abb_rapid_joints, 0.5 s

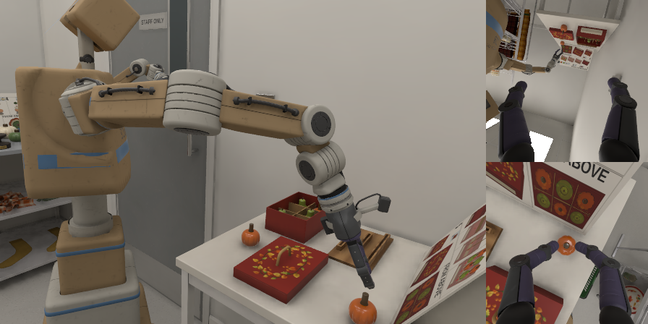R joints 110 62 -123 66 -57 -4 -138, 493 -636 103, 37 -28 -88, -61 -80 0, 25, tips 0 -21 146, 0 20 146. L joints 32 82 5 118 -55 50 8, 333 263 367, 23 -91 -35, 91 32 -26, 126, tips 0 75 146, 0 -74 147. Torso joints 498. Base. Camera 45 -1024 450, 40 88 -25, 91 -40 5
T_ROB_R: MoveAbsJ [109.7,61.8,-122.8,65.6,-57.2,-4.1,-137.9], vmax, fine, tool0;
T_ROB_R: g_MoveTo 25.0;
T_ROB_R: Set_thumb [0.0,-21.1,145.5];
T_ROB_R: Set_index [0.0,20.5,146.4];
T_ROB_L: MoveAbsJ [31.9,82.4,5.1,118.2,-54.7,49.6,7.6], vmax, fine, tool0;
T_ROB_L: g_MoveTo 126.1;
T_ROB_L: Set_thumb [0.0,74.6,146.0];
T_ROB_L: Set_index [0.0,-74.1,146.5];
Set_torso [498.1];
Set_base [0.0,0.0,0.0];

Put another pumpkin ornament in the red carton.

T_ROB_R: MoveAbsJ [106.0,61.5,-122.8,65.0,-53.8,-4.2,-137.3], vmax, fine, tool0;
T_ROB_R: g_MoveTo 24.8;
T_ROB_R: Set_thumb [0.0,-20.3,146.0];
T_ROB_R: Set_index [0.0,19.7,146.3];
Set_base [-0.1,0.1,0.0];
